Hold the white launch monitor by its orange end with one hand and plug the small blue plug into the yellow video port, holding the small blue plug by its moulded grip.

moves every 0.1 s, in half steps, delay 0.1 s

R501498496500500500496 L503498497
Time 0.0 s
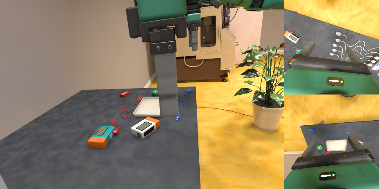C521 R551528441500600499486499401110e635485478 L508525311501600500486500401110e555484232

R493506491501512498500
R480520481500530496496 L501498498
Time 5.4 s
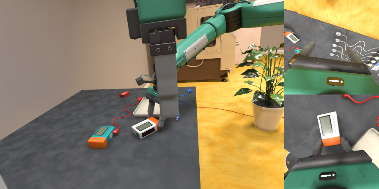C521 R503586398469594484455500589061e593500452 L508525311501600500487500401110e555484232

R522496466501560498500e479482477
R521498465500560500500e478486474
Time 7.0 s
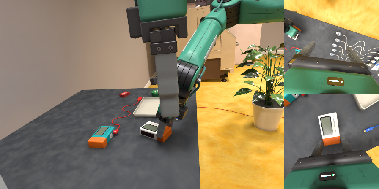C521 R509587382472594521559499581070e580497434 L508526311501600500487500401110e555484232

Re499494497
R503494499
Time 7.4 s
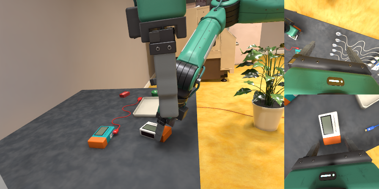C521 R509586382472594520559500581084e579495434 L508525311501600500486500401110e555484232

R502496501 L502502501500500500496
R502484501 L507512516500504504500
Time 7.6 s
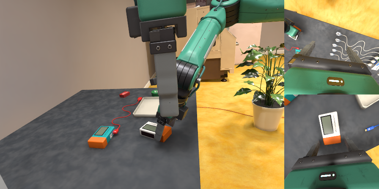C521 R509586382472594520559500581084e580495434 L508526311501600500486500401110e555484232

R504470501498504499487 L512526535503508510493
R507456505495522496500 L516544556504512517500
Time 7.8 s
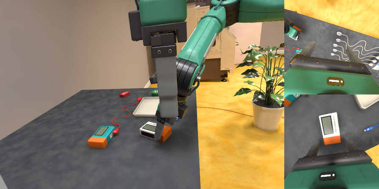C521 R510583382473594520560500580078e580494434 L509528314497600501484501401103e554485233

R514450514490546492481 L518556572504516521496
R527458545486572488500 L522564580504518521500e488526536
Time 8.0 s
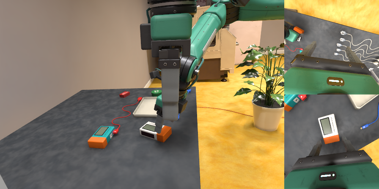C521 R511578383479595521572501570059e581492435 L511535322490599503478500402099e553488236

R542472577480592485488 L523562583506518522496e488524540
R551484594476600490500 L523562583508518523500e489532539
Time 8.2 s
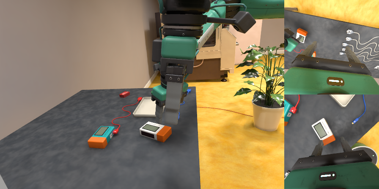C521 R515575391491598519591500542047e584492440 L513542331482598505472500404095e552490240

R551490592474598494487 L523560583509518521496e489536543
R545496581475588497500 L522560580509518521500e491534544
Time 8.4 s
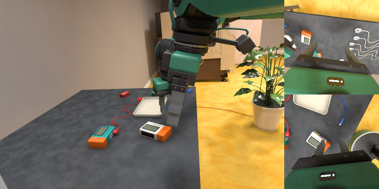C521 R520574401498599511600501506034e591492449 L515548340475596509465500406091e551494244

R535500568480574501500 L522562580509518521497e492538546
R525500551487554501500 L519562581511518522500e493542549
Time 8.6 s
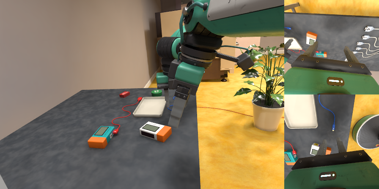C521 R524574409501600504597500478034e597493456 L517555348468594514459500409088e550497249

R517502533493534501500e515508517 L519562581511518520496e496542552
R510504517497516501500 L513562581511518520500e498542553
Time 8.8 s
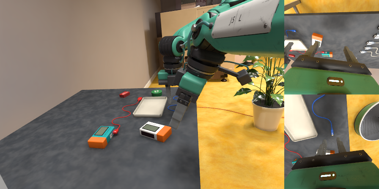C521 R526575413501600500593499464034e600494459 L518562357463591520453500412084e549502255

R506500507499506502497 L507560578511518520500
R504498501 L498554570510516517500
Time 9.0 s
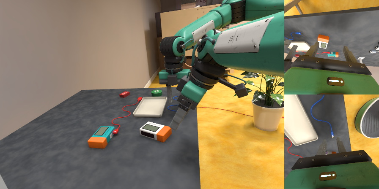C521 R526575414500600500592500462031e602495461 L519569366458587526447500415084e549506261

L489542558511512515500
R503498499 L486532540509508510500
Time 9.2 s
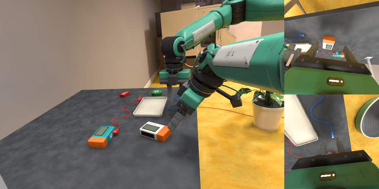C521 R526575414500600500592500462031e602495461 L518574373455584531443500418084e549511265

L489520528
L494510515501502503500
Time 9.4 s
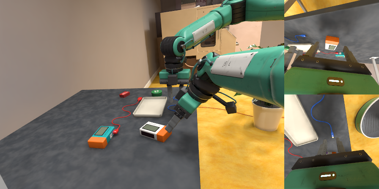C521 R526575414500600500592500462031e602495461 L516577377454582533442500419084e550513268

L498504506
hold
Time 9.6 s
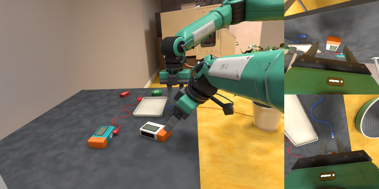C521 R526575414500600500593500462031e602495461 L516578378453582533441499419084e550514269

hold
hold
L501498498
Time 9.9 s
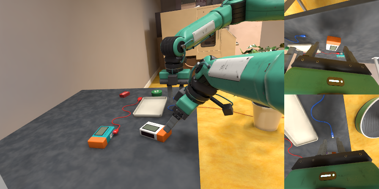C521 R526575414500600500593500462031e602495461 L516578378453582533442500419084e550514269

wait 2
L503498497
L504496495
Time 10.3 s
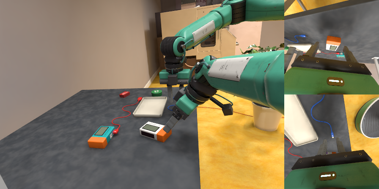C521 R526575414500600500593500462031e602495461 L516578378453582533442500419084e550514269

hold
hold
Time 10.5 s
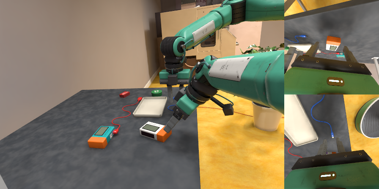C521 R526575414500600500593500462031e602495461 L516578377453582533442500419084e550514269

L501498498
hold
R501508496 L496504499
R503530497 L490514498
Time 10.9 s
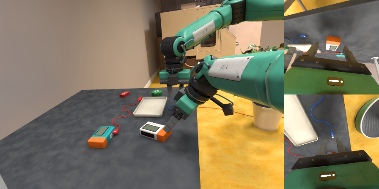C521 R526575414500600500593500462031e602495461 L516578377453582533442500419084e550514269

R504548495e487518490 L483522500501498498500
R504558495500502500500 L480528503
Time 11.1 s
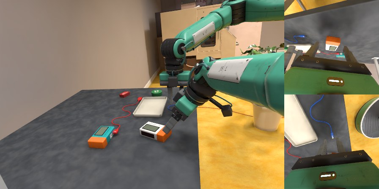C521 R526579414500600500593500462031e601497460 L514580377453582533442500419084e550515269

R502554494 L481530505
R503544497 L484530508
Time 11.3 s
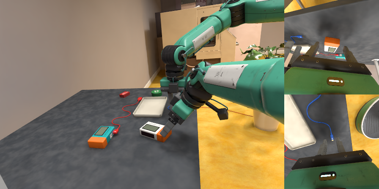C521 R527586413500600500592500461031e600500459 L512583378454582533442500418084e551517271

R503528499 L485526509e506514517
R503518499 L489520506e505510515
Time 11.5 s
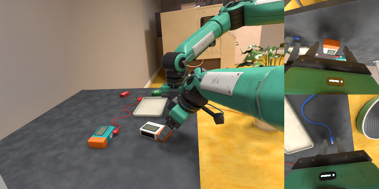C521 R527590413500600500592500461031e599501459 L510587379454582533442500418084e551519273

R501510496 L494512504e504510512
R501504496 L497506501e503508510
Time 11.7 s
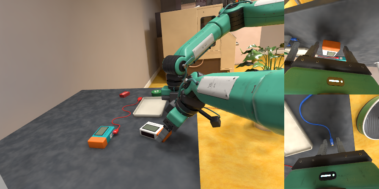C521 R527592413500600500592500461031e599502459 L508589380454582533442500418084e552520274

R501500498 L500502500
hold
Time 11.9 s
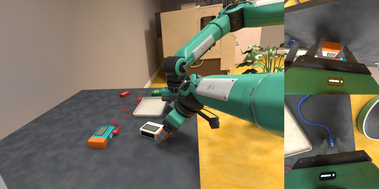C521 R527593413500600500592500461031e599502459 L508589380454582533442500418084e552520274

L501498498
hold
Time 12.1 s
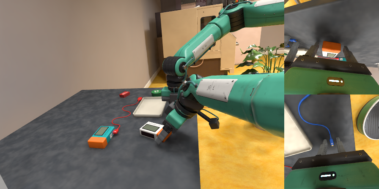C521 R527593413500600500592500461031e599502459 L508590380454582533442500418084e552520274

hold
R501500498500500500469 L501498498502500501460
L501498498502500501460
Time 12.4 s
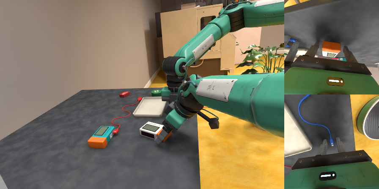C521 R527593413500600500592500461029e599502458 L508590380453582533442500418083e552520274

L503498499500500500460
L503498499500500500460
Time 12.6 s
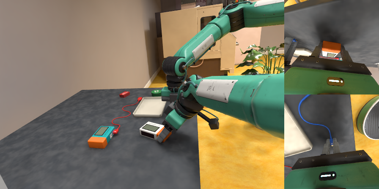C521 R526593413500600500592500461010e599502459 L508590380453582533442501418060e552520274

L503498499500500500490
L501498498500500500490
L501498498500500500490
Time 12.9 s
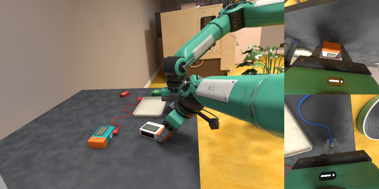C521 R526593413500600500592500461010e599502458 L508590380453582534442501418060e552520274

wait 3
R497496497
R490490494500504500500
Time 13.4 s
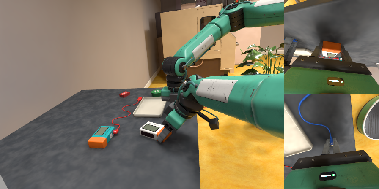C521 R526593413500600500592500461010e599502458 L508590380453582534442501418060e552521274

R471486491500510500500
R450486486500514500500
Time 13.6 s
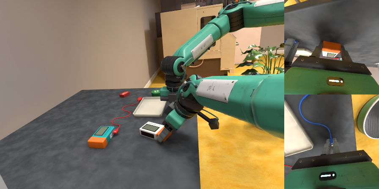C521 R523591412500600499591500458010e597502457 L508590380453582534442501418060e552520274

R437492481500518500500
R435494480502520501500
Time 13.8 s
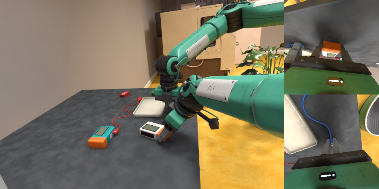C521 R516591411501600499588499452010e592503452 L508590380453582534442501418060e552520274

R442496479501518503500
R454496475499516502500
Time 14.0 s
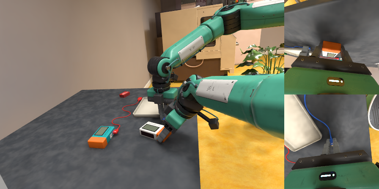C521 R509590409500600500584500446010e588504447 L508590380453582534442501418060e552520274

R469496475499512502500
R481496477
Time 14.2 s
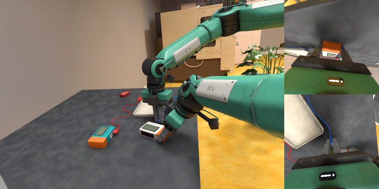C521 R506590406500600499582499442010e585505443 L508590380453582534442501418060e552520274

R490498483
R496498490
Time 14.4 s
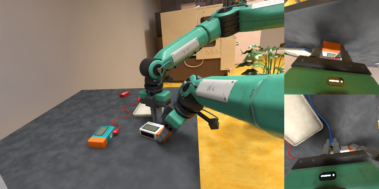C521 R504590404500600499581500442010e584505441 L508590380453582534442501418060e552520274

hold
hold
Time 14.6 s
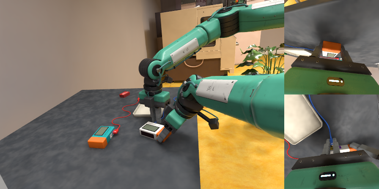C521 R504590404500600499581500442010e584505441 L508590380453582534442501418060e552520274

hold
R500498496
R496498494
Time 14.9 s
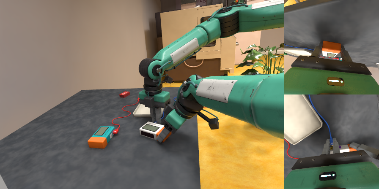C521 R504590404500600499581500442010e584505441 L508590380453582534442501418060e552520274

R496498494
R498496495
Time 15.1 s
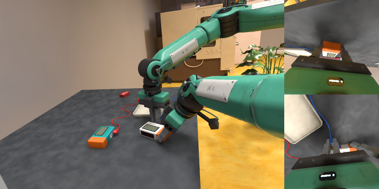C521 R503590403500600499581500442010e583506440 L508590380453582534442501418060e552520274

R499496497 L503498497
R499498497
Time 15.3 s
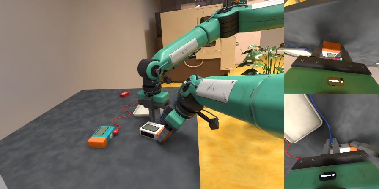C521 R503590403500600499581500442010e583506440 L508590380453582534442501418060e552520274

hold
R501498496
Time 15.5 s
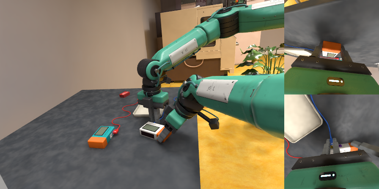C521 R502590403500600499581500442010e583506440 L508590380453582534442501418060e552520274

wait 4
R501496496
hold
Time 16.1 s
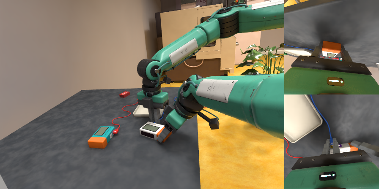C521 R502590403500600499581500442010e583506439 L508590380453582534442501418060e552520274

R501496496
R500496496
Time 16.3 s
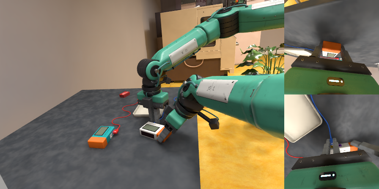C521 R502590403500600499581500442010e583506439 L508590380453582534442501418060e552520274

R497496492
R496498490 L504498501500502500500
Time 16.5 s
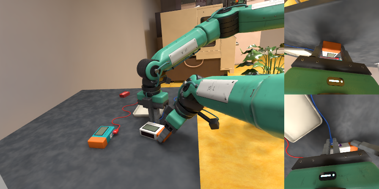C521 R502590402500600500581500442010e582506439 L508590380453582533443501418060e552520274

R496498488 L505498504500504500500
R494496487 L510498508500508500500
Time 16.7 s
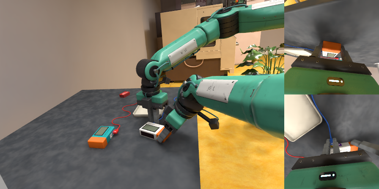C521 R502590402500600500581500442010e582506438 L508590380453582533443500418060e552520274

R494498483497500501500 L514498512501512498500
R491498479497500503500 L517498518503516499500
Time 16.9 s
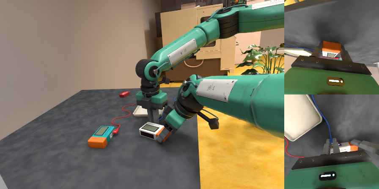C521 R501590401500600500581500442010e582506437 L508590380453582533443500418060e552520274

R491498479 L520498519503516497500
L519498518
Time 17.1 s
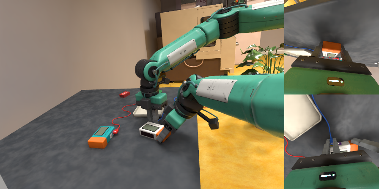C521 R501590401500600500581500441010e581506437 L508590380453582533442500419060e552520274

L519498518503516497500
R494498483494500504500 L519498518
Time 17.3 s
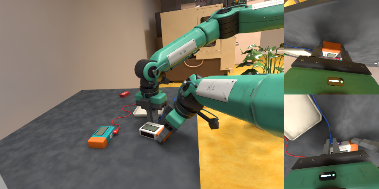C521 R501590401500600501581500442010e581506437 L508590380453582533442500419060e552521274

hold
hold
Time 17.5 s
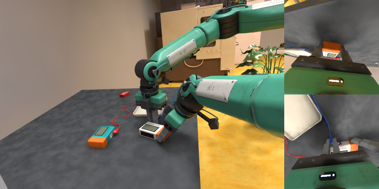C521 R501590401500600500581500441010e581506437 L508590380453582533442500419060e552520274

R499496487497498503500 L514498512503510499500
R502496490497498501500 L510498506503506499500
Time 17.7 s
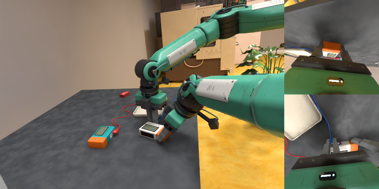C521 R501590401500600500581500442010e581506437 L508590380453582533442499419060e552520275

R504496495500500500500 L506498500503502499500
R507496499 L501498496503498499500
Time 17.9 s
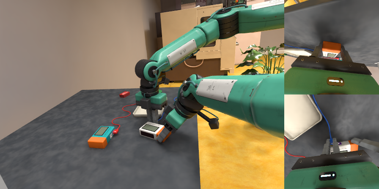C521 R501590401500600500581500442010e581506437 L508590380453582533442500418060e552521274

R506496500 L500498496
R506498500 L496498494500498500500
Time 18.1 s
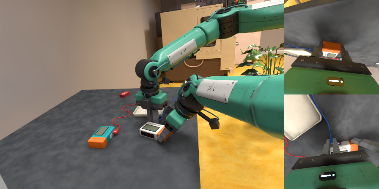C521 R501590401500600500581500442010e582506438 L508590380454582534442501419060e552521274

hold
hold
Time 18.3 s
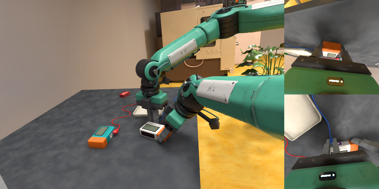C521 R501590401499600500581500442010e582506438 L508590380454582534442501419060e552521274

R504498500 L498498495
R503498499501500498522 L499498497499498502524
hold
